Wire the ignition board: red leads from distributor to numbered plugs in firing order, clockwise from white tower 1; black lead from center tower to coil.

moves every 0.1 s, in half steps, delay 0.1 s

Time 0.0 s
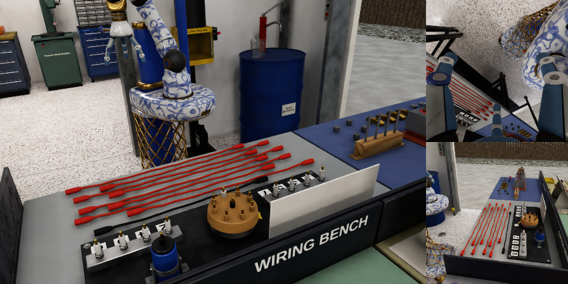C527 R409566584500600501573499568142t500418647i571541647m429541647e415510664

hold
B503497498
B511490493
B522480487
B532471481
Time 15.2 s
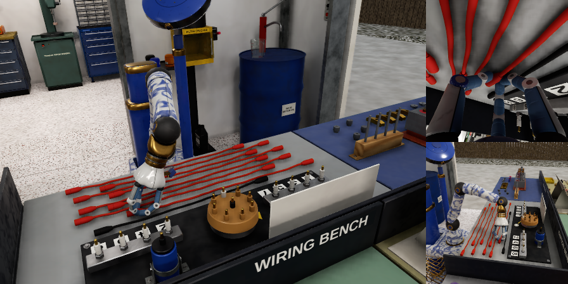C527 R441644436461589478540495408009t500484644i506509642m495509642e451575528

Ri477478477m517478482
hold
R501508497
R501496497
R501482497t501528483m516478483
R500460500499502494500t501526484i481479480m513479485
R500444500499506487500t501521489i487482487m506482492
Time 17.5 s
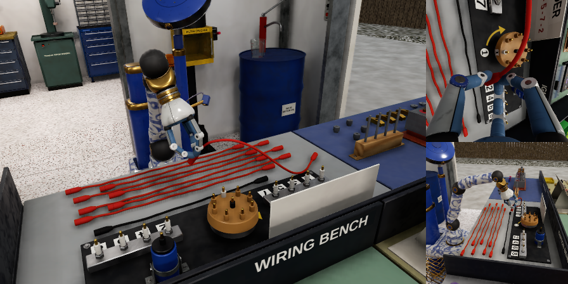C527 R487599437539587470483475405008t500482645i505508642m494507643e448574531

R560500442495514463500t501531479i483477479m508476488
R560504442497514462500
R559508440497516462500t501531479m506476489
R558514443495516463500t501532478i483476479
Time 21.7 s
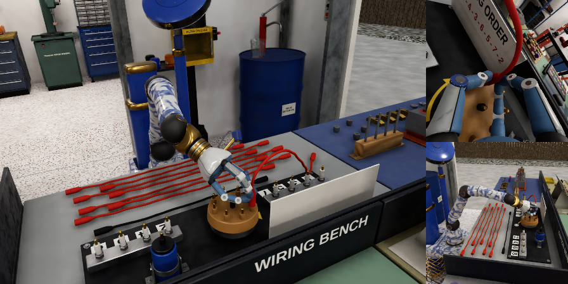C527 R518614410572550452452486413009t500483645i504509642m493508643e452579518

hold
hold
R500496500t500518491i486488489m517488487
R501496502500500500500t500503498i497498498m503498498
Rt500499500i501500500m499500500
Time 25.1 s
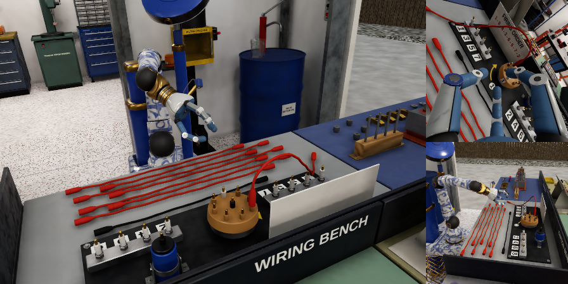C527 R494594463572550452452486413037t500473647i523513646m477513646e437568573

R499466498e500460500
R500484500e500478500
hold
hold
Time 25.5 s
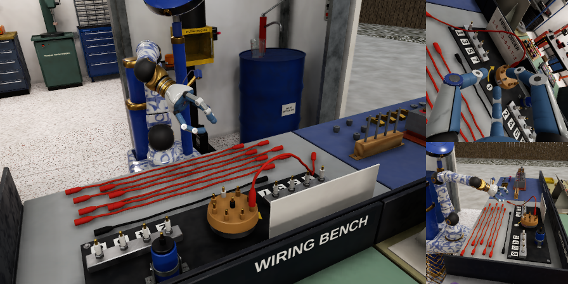C527 R494588463572550452452486413037t500473647i523513646m477513646e437560573

hold
hold
R510504502499494503500
R523508508498488505500
R535514511499484507500
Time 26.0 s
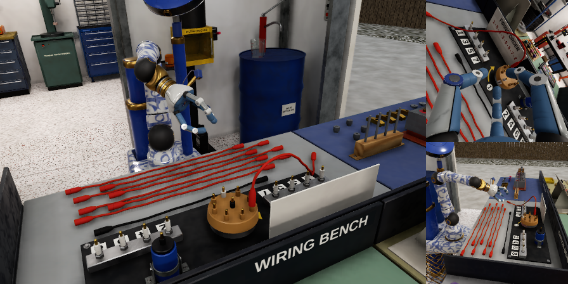C527 R494589463573551453454486412037t500473647i523513646m477513646e437560572

R546518515499478509500
R558522519498472512500
R566526522497470514500
R571528524495466515500
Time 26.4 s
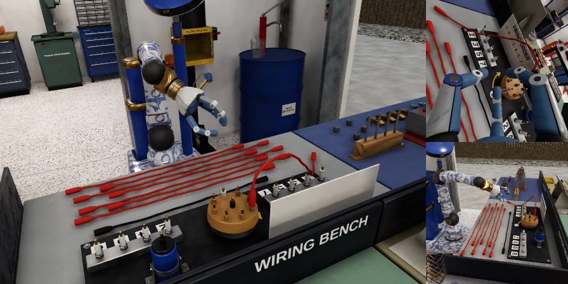C527 R504592466575555464469482407037t500473647i523513646m477513646e437559568

R573528523497464514500
R573528523497466514500
R571528524497466514500
R571528524497466514500
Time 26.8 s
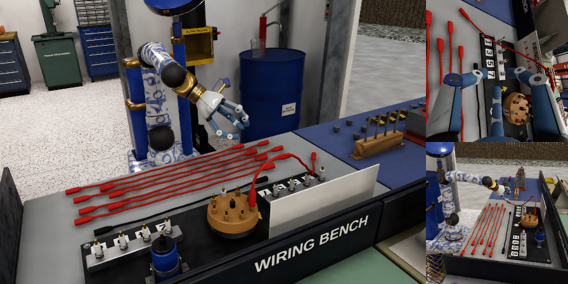C527 R519599472575563482495478403037t500473647i523513646m477513646e440558558

R573530523495466515500
R574528525495466515500
R575528523497464514500
R575528523497464514500
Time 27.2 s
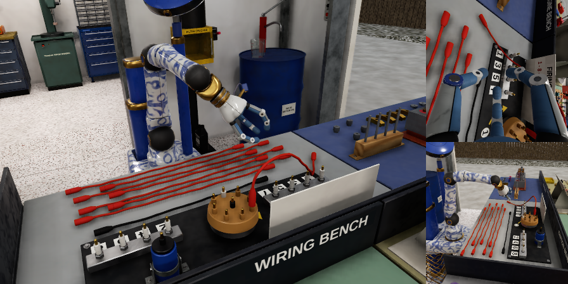C527 R534605477570571498522476405037t500473647i523513646m477513646e446559547

R573528523497466514500
R574528525497466514500
R576530524497466514500
R576530524495466515500
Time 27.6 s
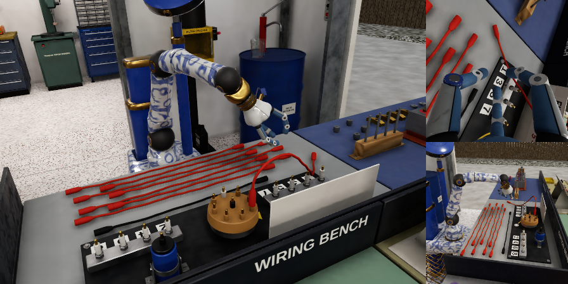C527 R550612483560579514548478415037t500473647i523513646m477513646e456562533

R574528525495466515500
R574528525497466514500
R576528524497466514500
R576532524497466514500
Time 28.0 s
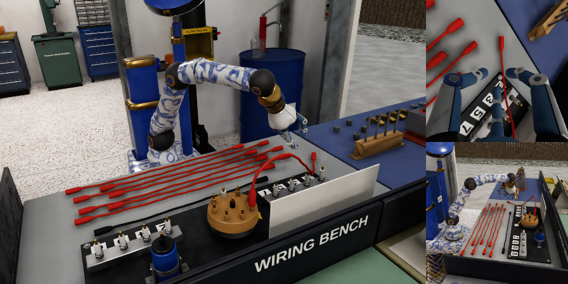C527 R565618488546585526570483431037t500473647i523513646m477513646e472571521

R571532524497468512500
R560530524498472510500
R546526522498476510500
R532528519499482507500e594626497
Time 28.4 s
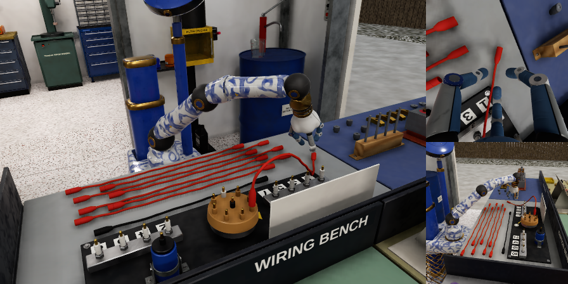C527 R579625494529590533586490450037t500473647i523513646m477513646e494590514

R520538522498484505500e563588506
R511534521498488505500e513520510
R504520514499494503500e495482504
R500504504500498500500e494484501
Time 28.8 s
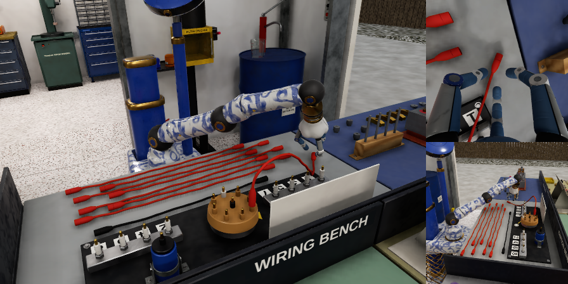C527 R584632498521592534592494461037t500473647i523513646m477513646e507607515

R500498500
hold
hold
hold
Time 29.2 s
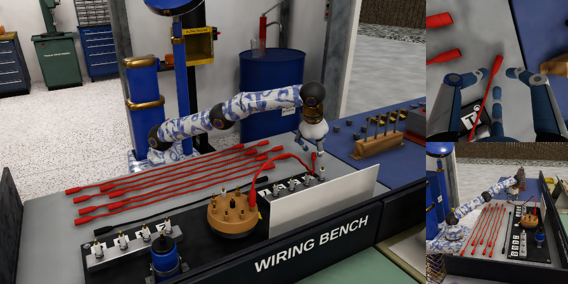C527 R584633499520592535592494461037t500473647i523513646m477513646e506606515

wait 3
R504508505499496498500
R509516511499492498500
R513522516498490496500
R516528517498488496500
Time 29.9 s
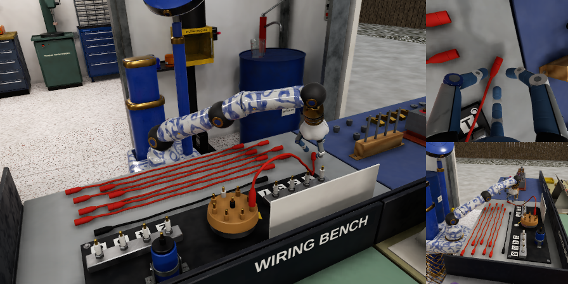C527 R586635500520592535593493465037t500473647i523513646m477513646e506604516

R510526513500490496500
R508526509
R503520507499498498500
R502516506
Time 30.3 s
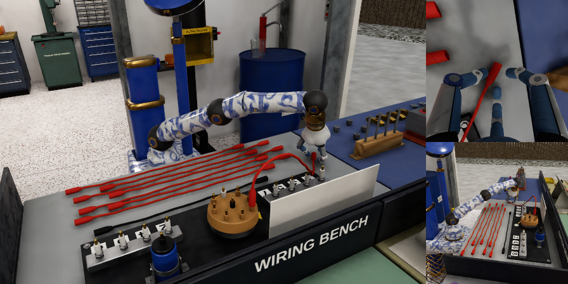C527 R588641503520591536595491470037t500473647i523513646m477513646e504602516

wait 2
Rm498501501
Rm497501502
Rt500503500i498499500m499500502
R498504501t500505500i496497500m502498501
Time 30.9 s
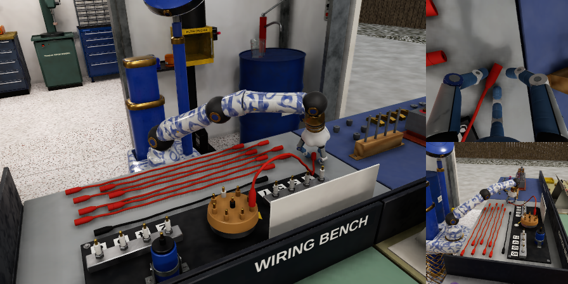C527 R588642504520591535595490471036t500473647i523513646m479513646e503600516

R500508500t500505500m503498501
R500510500t500505500i496497500m502498501
R500510500t500505500i496498500m502498501
R500510500t500505500i496498500m501498502
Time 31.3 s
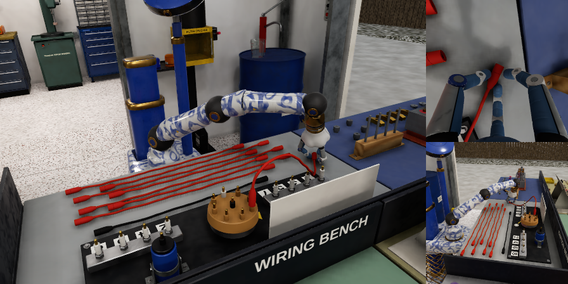C527 R588643504521591535595490471024t500480647i519510647m485511645e503599516

R500512500t500505500i496498500m501497501
Rt500499500i496498500m496500501
R503512501t500505497i493495496m504495497
Rt500517491i479487486m518486488
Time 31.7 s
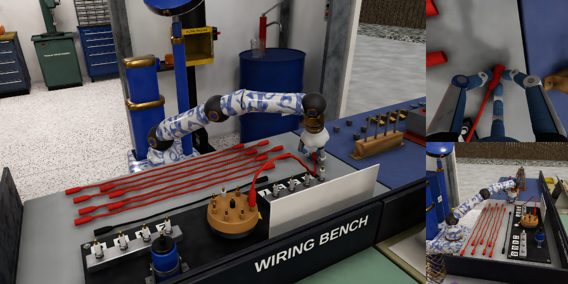C527 R587643504521591536595490471018t500483646i515509647m487511645e502599516

Rt500527484i469481475m529479477
Rt500530482i471480474m530478473
Rt500529482i474480476m525478476
Ri480479479m523478477
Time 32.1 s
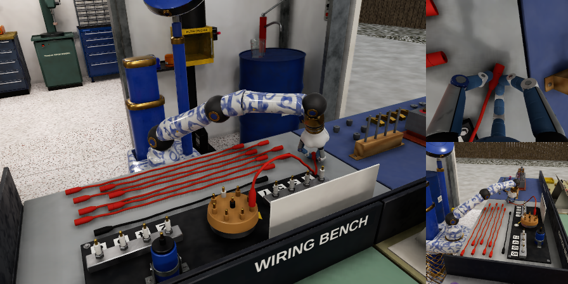C527 R587643504520591536595491471009t500484645i505509643m494510643e503599516

Ri481478480m523477477
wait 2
R498496501
R494482502i482477480m522476477
R490460507493498499500t500527483i485478483m519477480
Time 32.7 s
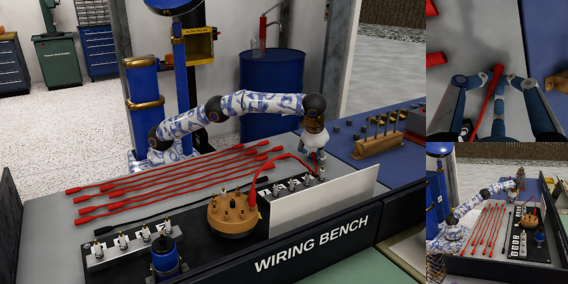C527 R587643504520591536595491471009t500484645i505509643m494510643e502599516

R487444505484496498500t499523488i492481490m512481488
R486440502476494499500t499522488i493482491
R485440495467490499500t499525486i494482491m511481488
R486442487464490498500t499527484i494482491
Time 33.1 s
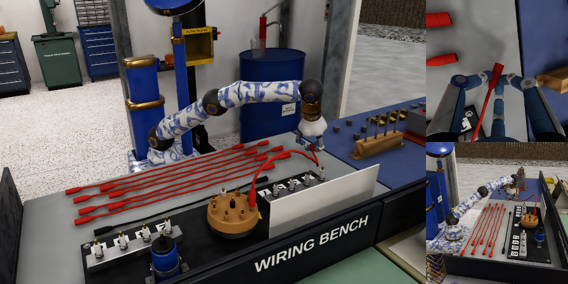C527 R585633504520594527596487474009t500482646i506507643m494509643e500593520

R484446477462490499500t499529482i493481490m512480487
R482452468462490499500t499527484i495481492m510481489
R480456467462490499500i494480490m512480487
R473462466462490499500t499527484i496481492m511480488
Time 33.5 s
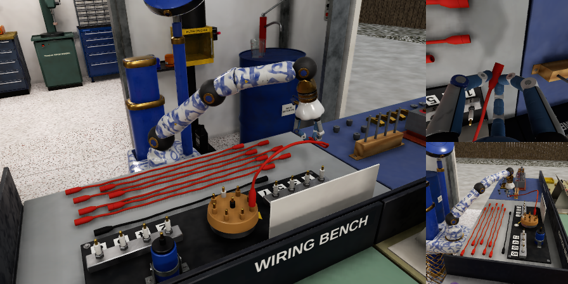C527 R582622499520598503597480486009t500482646i506507643m494509643e497586527

R466464467462490499500t499528483i495480491
R460466467462490499500t499530480i492478488m514478484
R462466466462490499500t499532478i489477485m517476481
R463468464462490499500t499532478i488476484m518476479
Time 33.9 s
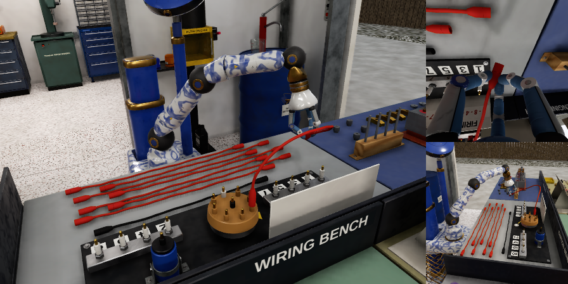C527 R575614491522595478597477499009t500482646i506507643m494508643e487575533

R464472461464490498500t499532479m518476480
R467474458462490499500t499532478m517476480
R470478454462492499500t499532478i489475485
R477486451462490499500
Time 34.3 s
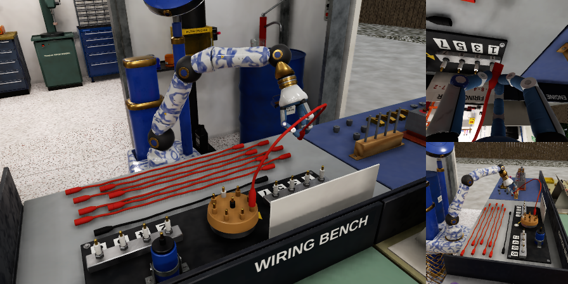C527 R567608482526586455597478513009t500482646i506507643m494508643e476567539

R481492445464490498500t499533478i490475486m516475481
R488502442462490499500t499530481i494477489m512477485
R494510440462492499500t499533478i491475486m515475481
R503520445462492499500t499533477i492475486
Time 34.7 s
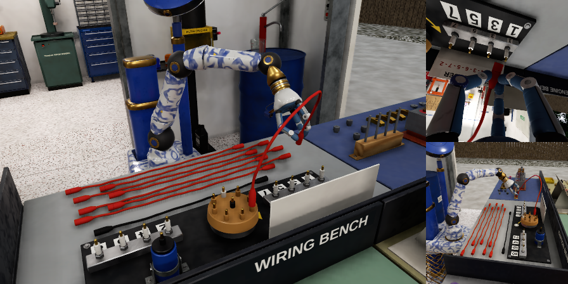C527 R563606470531571436595482526009t500482646i506507643m495508643e469564542

R507528449464490498500t499533478
R513532460471490497500t499533478i492475487m514475482
R515530468480494498500
R514526477488498498500t499533477i493476487m513474482
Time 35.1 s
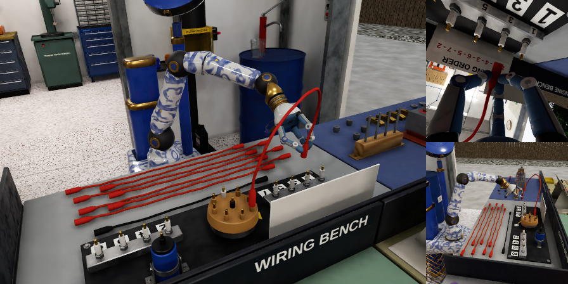C527 R565611459536553423593488536008t500482646i506506643m495508643e470564542

R507516482t499532479i495478490m511475484
R502508490t499527484i500482494m506479490
Rt499526485i500483495m506480491
R500500500t499526484m506480490
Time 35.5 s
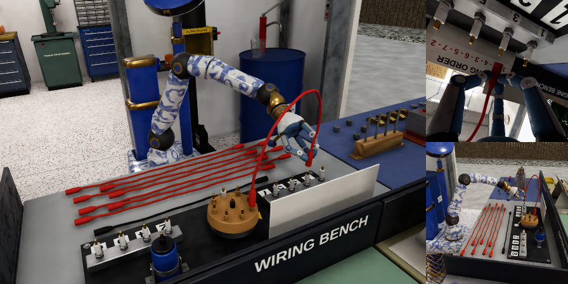C527 R567615455537549421592490537009t500482646i507506643m494508643e473566541

Rt499528483
Rt499529482i498483494
hold
R499504498498500496500
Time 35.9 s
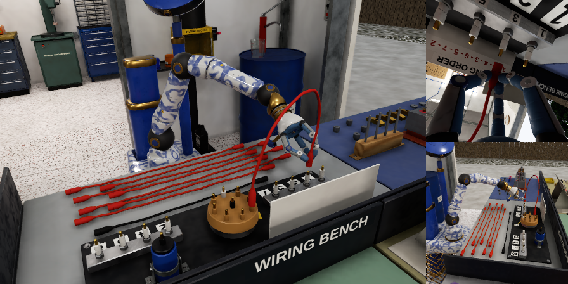C527 R567615455537549421592490537009t500482646i508506644m494508643e473566541

R497510497497502493500
R495514498498504490500
R497512497498504490500
R497512497
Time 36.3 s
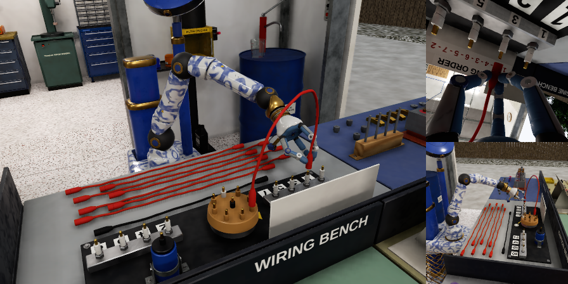C527 R566616454538546420592486536009t500482646i508506644m494508643e473566542

R498512501499500498500
R498512501
R500512500
R500514500
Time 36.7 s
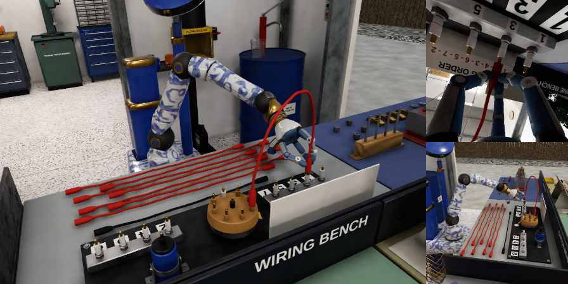C527 R566619454539544419592484536009t500482646i508506644m494508643e474566542

R500516500t499529482i497483493m507479489
R501518497t499531479i494481490m511477486
R502520499t499533477i491479487m514476482
R502524499t499534476i489477486m516474480
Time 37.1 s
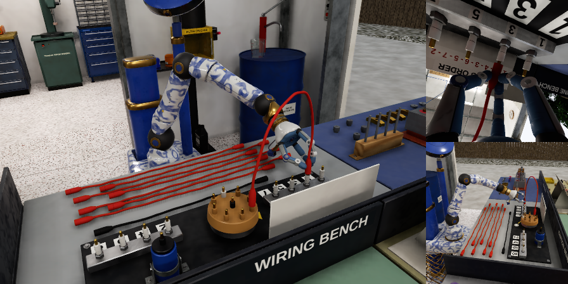C527 R566621454539543419592484536009t500482646i508506644m494508643e474566542

R502526499t499534477
R502526499t500530482i474482475m525481476
R502520499
hold
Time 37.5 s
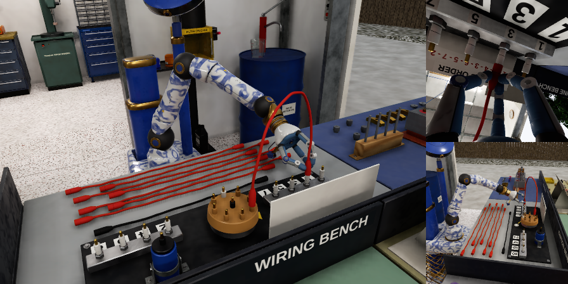C527 R565622454539543418592484536009t500483645i506507643m494509643e475566542

hold
R504510498
R504502498
R504498500502500499500
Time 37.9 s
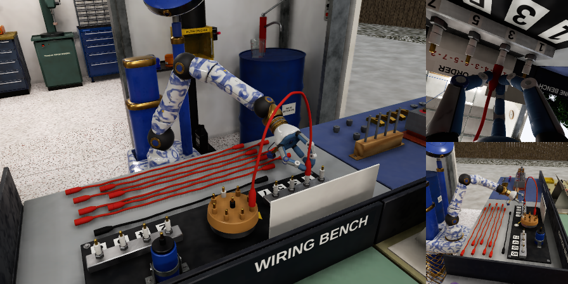C527 R565622454539543419592484536009t500484645i506508643m495510642e475566542

R504496500
hold
hold
R500496500t500523487i479485482m518485484
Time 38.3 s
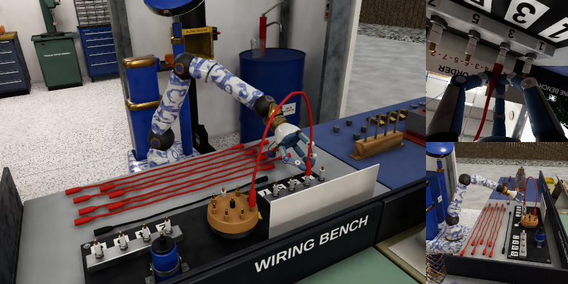C527 R565622454539544419592484535009t500483645i507508643m496510642e474566542

R497496499500500500500t500508497i492495495m506494496
R497496499t500499500i501500500m499500500
R496494502t500499500i501500500m499500500
R494490507t500498500i501501500m499500500
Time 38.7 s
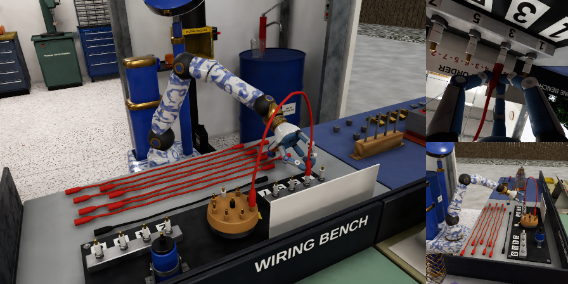C527 R565621454539544419592484535012t500481646i508508644m495511643e474566542

R492488512t500498499i501501499m498500499
R489482520t500494500i506503500m492502500
R487478525t500493500i511505501m487503502
R487478525504502498500t500495501i511504503m487502504
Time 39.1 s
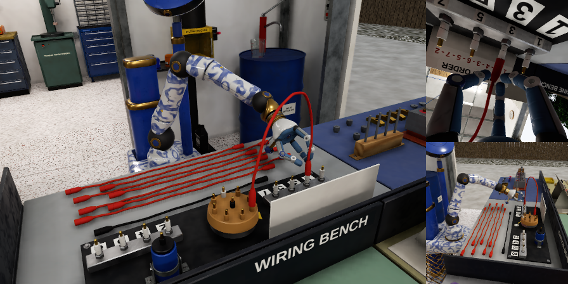C527 R563618457539544419592484535020t500477646i512510644m490512643e471565543

R490482522510506498500i509502502m490501503
R492486517517510495500m494500502
R493490514527516491500
R490490513530518489500m498500500
